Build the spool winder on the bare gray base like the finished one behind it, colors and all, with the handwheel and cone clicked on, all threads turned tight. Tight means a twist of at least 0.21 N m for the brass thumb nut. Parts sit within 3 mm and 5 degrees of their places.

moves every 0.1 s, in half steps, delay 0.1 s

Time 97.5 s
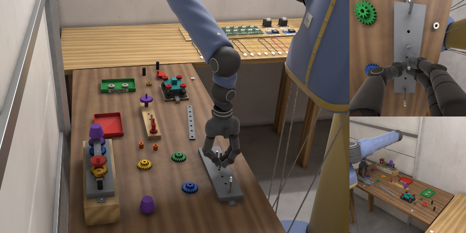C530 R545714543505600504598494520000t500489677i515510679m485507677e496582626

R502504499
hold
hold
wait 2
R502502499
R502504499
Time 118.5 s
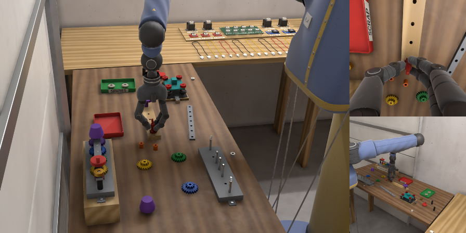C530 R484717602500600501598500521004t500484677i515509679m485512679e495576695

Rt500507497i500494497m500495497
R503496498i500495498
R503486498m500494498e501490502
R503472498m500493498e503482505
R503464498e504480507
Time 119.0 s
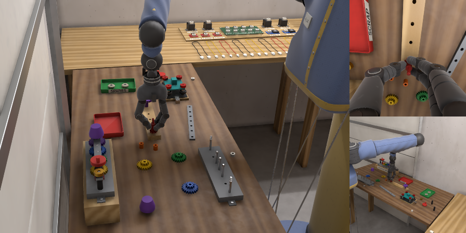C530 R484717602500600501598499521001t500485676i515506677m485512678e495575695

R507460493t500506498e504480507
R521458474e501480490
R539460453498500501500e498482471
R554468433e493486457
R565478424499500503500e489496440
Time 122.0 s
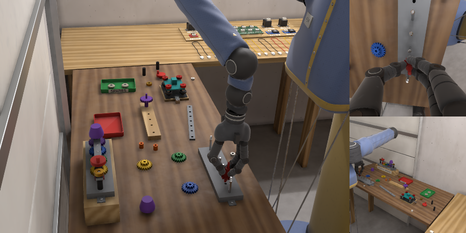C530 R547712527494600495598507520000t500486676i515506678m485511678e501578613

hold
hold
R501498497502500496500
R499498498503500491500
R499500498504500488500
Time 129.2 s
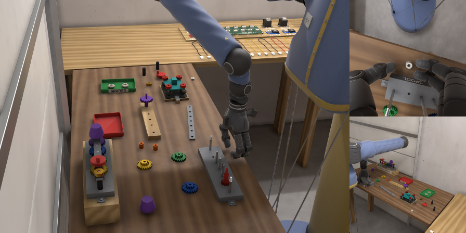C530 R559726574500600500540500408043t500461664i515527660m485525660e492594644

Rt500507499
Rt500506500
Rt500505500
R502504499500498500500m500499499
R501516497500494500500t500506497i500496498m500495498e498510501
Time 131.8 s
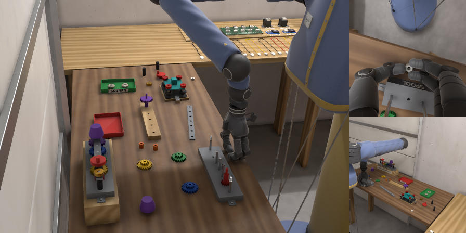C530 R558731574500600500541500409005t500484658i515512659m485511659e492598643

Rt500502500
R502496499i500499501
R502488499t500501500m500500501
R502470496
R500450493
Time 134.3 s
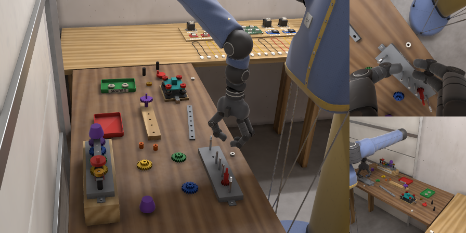C530 R554711565499600500581501441024t500476659i515522660m485522660e494576640

R525550539501570497500e490558528
R519550528500556500500
R513548520500540500500
R509538511500522500500
R505526504
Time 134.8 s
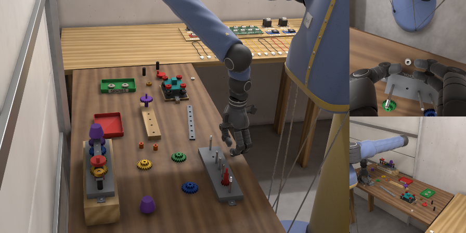C530 R558723573500600500543500410026t500475659i515523660m485523660e492591644

R502512499
R502502499
R502498499
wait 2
R502510499500496500500
R502520499500494500500
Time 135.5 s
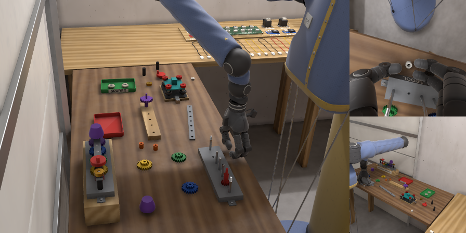C530 R558727574500600500540500408026t500475659i515523660m485523660e492594644

R502520499500496500500
R503514498
R503508498
hold
Ri500500501
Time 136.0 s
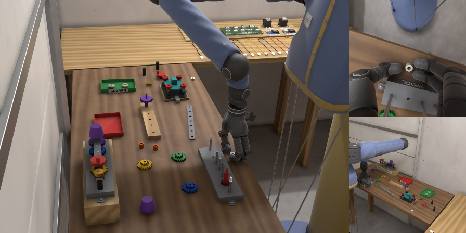C530 R558731574500600500543500410025t500475658i515523659m485523660e492598644

hold
Rt500506501i500497501m500497501
R502504499500502500500t500505501i500496501m500496501
R502504499500506500500i500496501
Rt500503500i500496500m500495500
Ri500495500m500495500
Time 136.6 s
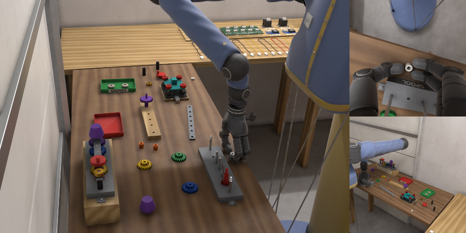C530 R558731574500600500540499409017t500480658i515519660m485519660e491598645

Rt500503500
Rt500503501i500496501m500496501
Rt500503501i500496501m500496501
Rt500503501i500496501m500496501
Rt500503500i500496500m500496500
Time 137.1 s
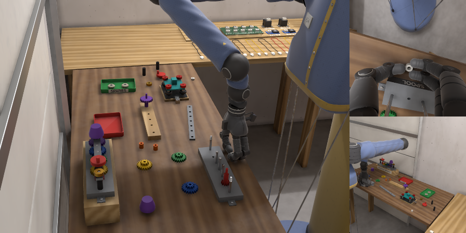C530 R558731574500600499540499408007t500484658i515514660m485513660e491598645

Rt500499500i500501500m500495500
Rm500495500
Rt500501500i500499500m500501500
Rt500502500i500498500m500501500
Rm500502501
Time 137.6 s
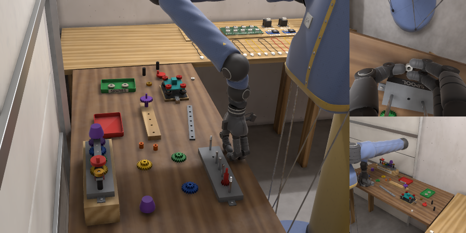C530 R558731574500600499540499409004t500484658i515513659m485509659e491598645

R503502501
R504494499t500501500
R503482498i500499500
R501460494e500464500
R498442489501496502500e502446499
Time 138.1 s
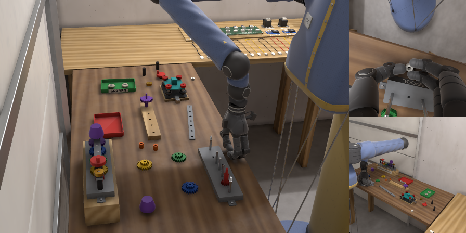C530 R558728574500600500540499408004t500485658i515513660m485510660e491597645

R493436478500472500500e503440498
R486438468502444499500
R479438457502428499500t500500501
R477452450502422499500
R473458444502420499500e511450476
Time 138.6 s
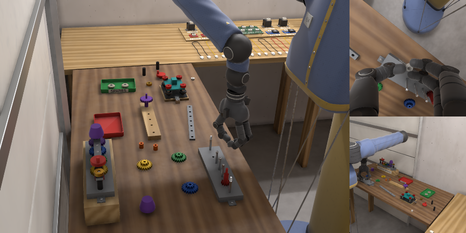C530 R554712566500600500575500434005t500485659i515513660m485510660e493581642

R470468439500420500500t500500499e514456467
R471476433500420500500m500501500e514468462
R470486436500422500500e514478460
R472504442500432500500e510490465
R478518452500448500500e509504463
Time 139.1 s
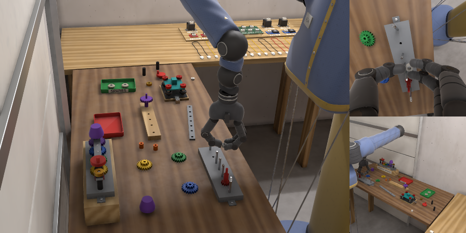C530 R546706550500600501600499502005t500484658i515513660m485511660e496570632

R489528472498470501500i500499500
R495526489
R501514497
R503504501
hold
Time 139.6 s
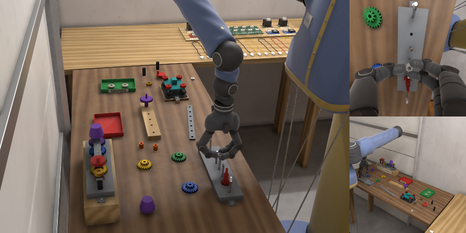C530 R543712544500600500598500520005t500484658i515513660m485511660e497573627

hold
R503498498
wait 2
R504500499503500501500
R504500499506500501500
R503502498
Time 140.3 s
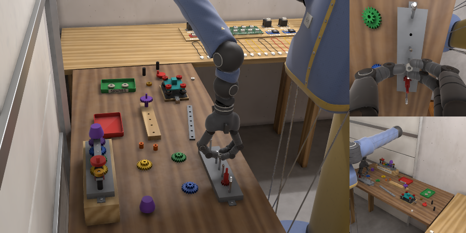C530 R543712545500600501598500520005t500484658i515513660m485511660e497573626

R503502498
R502504499
R502504499
R502506499
R502506499
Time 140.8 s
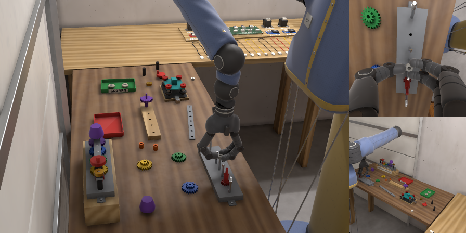C530 R543713545500600503598500520005t500484658i515513660m485511660e498573624

R502504499
hold
hold
hold
R503514498
R503530498
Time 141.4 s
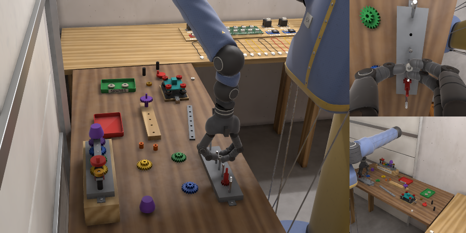C530 R543715545500600503598500520005t500484658i515513660m485511660e498574624

R502540499
R502540499
R504532499e498524497
R503520501500500500500e499512498
R502508499
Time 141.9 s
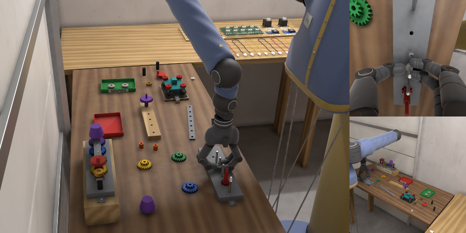C530 R543725545500600503598499520005t500484658i515513660m485511660e497582622

hold
Ri500498499
hold
Ri500499499
Ri500500499
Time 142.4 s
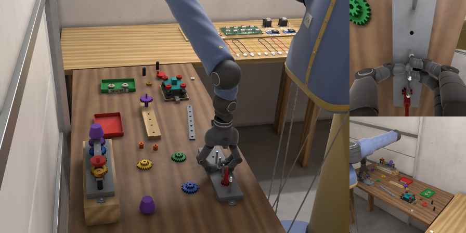C530 R543725545500600503598499520005t500484658i515513660m485511660e497582622

Rt500499500i500501500m500501500
Rt500498500i500503500m500503500
Rt500496500i500504500m500504500
Rt500495500i500505500m500505500
Rt500488500i500512500m500514500
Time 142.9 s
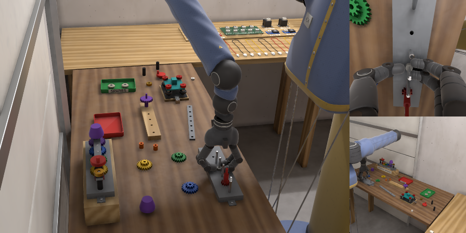C530 R543725545500600503598499520011t500481658i515516660m485514660e497582622

Ri500512500m500514500
Rt500492500
hold
Rm500503500
hold
R503496498
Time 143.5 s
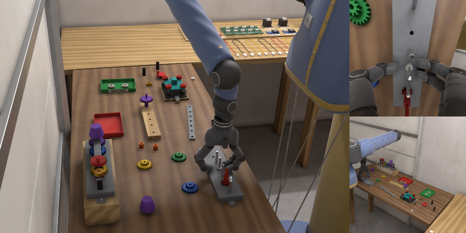C530 R543725545500600503598499520036t500470658i515528660m485528660e497582622

R503484498
R502466499
R502440499
R498422501
R477426515500496500500
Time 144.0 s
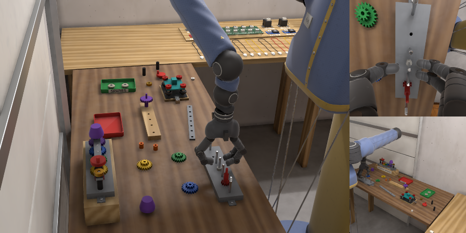C530 R543718545500600503598500520037t500470658i515528660m485529660e497577623

R450442533500492500500e494448561
R425476549500486500500e488468577
R410506559499482498500e485492586
R403524563499482498500
R402528562500482500500
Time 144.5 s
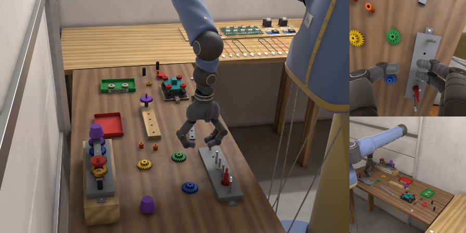C530 R525709556500600502595499531037t500470658i515528660m485529660e495567641

R403530561498480501500
R408532560498480501500e494508571
R415528556498482501500
R422524549498486501500
R435522540498488501500
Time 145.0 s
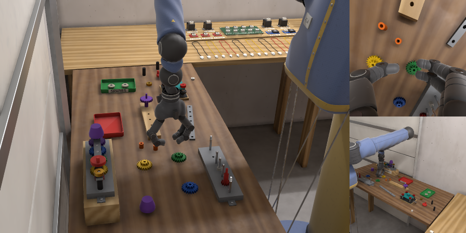C530 R499717573500600500588500547037t500470658i515528660m485529660e493569660

R450522533501490502500
R472522519501494502500
R492522505
R500514500
hold
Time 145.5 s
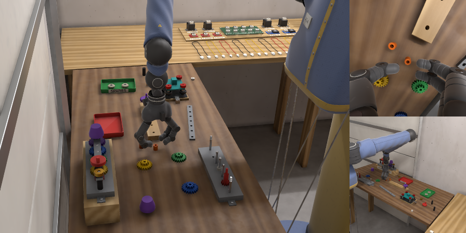C530 R489724579500600500585500553037t500470658i515528660m485529660e492573667

hold
hold
hold
R503512501t500505500i500496500m500496500
R504524499t500506500
R504526499i500495500m500495500
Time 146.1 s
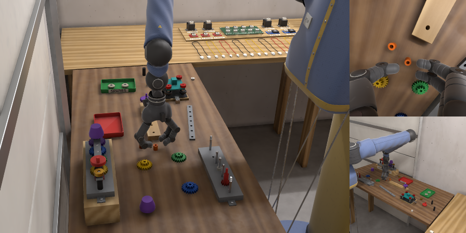C530 R489725579500600500585500553035t500470658i515528660m485528660e492574667

R502518499t500503500i500495500m500495500e497516492
R502508499i500496500m500496500e498510494
R503500498t500502500i500496500m500496500e499506498
Rt500503500i500496500m500496500e499506503
Rt500503500i500496500m500496500
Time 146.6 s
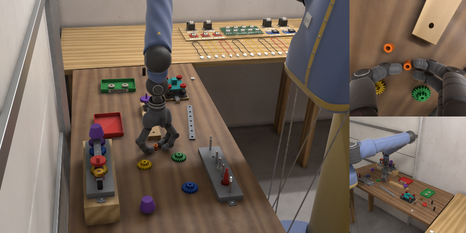C530 R490730579500600500585500553023t500476658i515521660m485522660e491577666

Rt500504500i500496500m500496500
Rt500504500i500496500m500496500
Rt500504500i500496500m500496500
Rt500504500i500496500m500496500
Rt500499500i500501500m500496500
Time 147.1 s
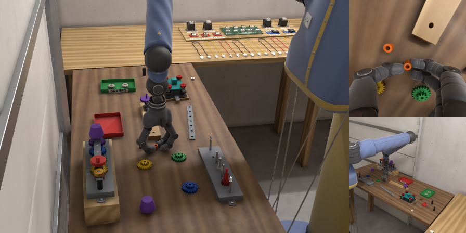C530 R490730579500600500585500553012t500481659i515516660m485516660e491577666

Ri500501500m500496500
Rm500496501
Rm500496500
Rm500495500
Rt500503499i500498499m500500499
